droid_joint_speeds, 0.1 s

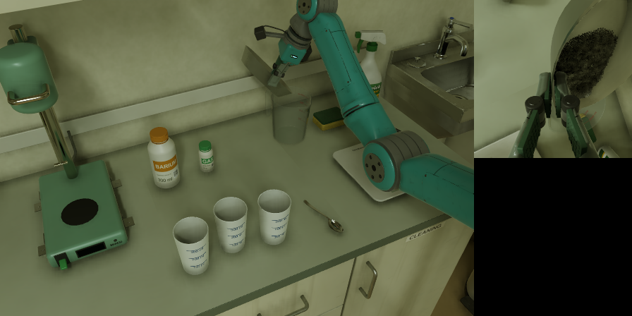R joints 46 64 62 18 -107 116, 928 -553 1092, 42 -1 -91, 40 -90 19, 2. Camera 639 400 1661, 30 -70 -65, -93 -37 -3

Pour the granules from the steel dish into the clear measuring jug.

[0.14, -0.10, 0.12, 0.42, 0.16, 0.28, 1.00]
